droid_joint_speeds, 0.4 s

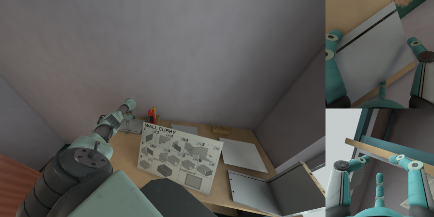R joints -26 39 -37 120 -46 -52 20, 334 -242 822, 92 1 -39, 5 99 14, 50, tips 0 -33 146, 29 16 147, -28 16 146. L joints 36 51 -18 39 63 -96 -59, 396 710 819, -14 27 -95, -44 84 31, 142, tips 0 74 148, 82 -38 140, -81 -36 141. Torso joints 463. Base. Head 39 39. Camera 89 56 1511, 61 49 -63, 63 -78 0

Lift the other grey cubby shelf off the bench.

[0.00, 0.00, 0.00, 0.00, -0.01, 0.00, 0.01, 0.65, 0.000, 0.000, 0.000, 0.000, 0.000, 0.000, 0.000, 0.000, 0.000, -0.05, 0.04, 0.04, 0.15, 0.07, -0.12, 0.09, 0.03, 0.000, -0.002, 0.000, -0.034, 0.005, 0.005, 0.032, 0.001, 0.005, 0.000, 0.000, 0.000, 0.000, 0.00, 0.00]
